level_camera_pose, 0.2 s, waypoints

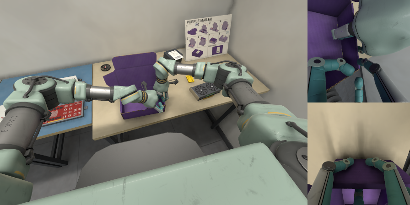R 44 597 456, 0 100 0, -27 0 -96, 23, tips 0 -22 146, 20 16 146, -9 5 146. L 49 537 382, 65 68 34, 48 -71 51, 12, tips 0 3 148, 16 -10 109, -17 -9 108. Base. Head -13 55. Camera 629, 0 82 57, 100 0 0
R511649364500600500473500404023t500500500i500500500m500500500 L512634345565568534548429551012t500500500i500500500m500500500 B500500500 E500500

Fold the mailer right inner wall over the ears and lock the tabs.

R511649364500600500473500404008t500501499i495502499m510495494 L511639345562571533549432554025t500473481i500500501m500499500 E501500
